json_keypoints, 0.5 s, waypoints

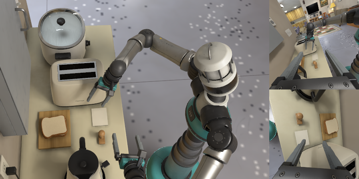R 489 -139 1049, 41 14 -90, 90 -24 37, 61. L 398 138 1228, 3 -95 -33, -97 5 -23, 80. Camera 546 659 2356, -16 -54 -83, -99 14 10
{"right": {"points": [440.2, -156.3, 1156.8, 452.8, -129.9, 1033.5, 525.6, -149.0, 1063.6]}, "left": {"points": [394.4, 251.4, 1266.9, 349.0, 140.7, 1216.1, 446.1, 135.3, 1239.5]}}

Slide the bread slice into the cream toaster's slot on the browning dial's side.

{"right": {"points": [530.1, -109.6, 1059.5, 529.1, -107.4, 932.9, 605.8, -101.8, 958.3]}, "left": {"points": [394.6, 251.6, 1266.8, 349.0, 140.9, 1216.0, 446.1, 135.4, 1239.5]}}
